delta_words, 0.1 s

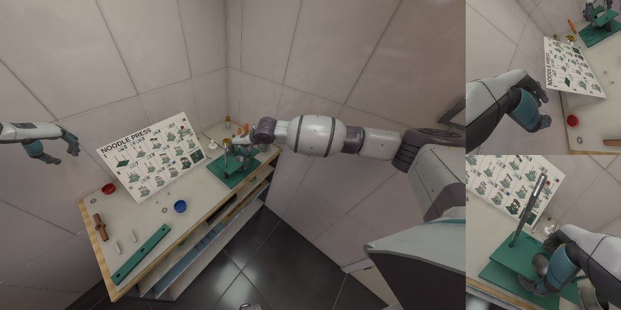R 35 599 568, 0 100 0, -70 0 71, 84, tips 21 7 153, 33 111 155, 9 111 154. L -610 406 393, -19 98 8, -43 0 -90, 31, tips 22 -32 153, 34 -83 154, 9 -84 155. Base. Head -15 46. Camera 1540, 0 72 70, 100 0 0

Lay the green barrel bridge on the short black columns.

R right 0 close 15t501525498i499487500m500489499 L down 1 open 1t500500500i500500501 B500500500
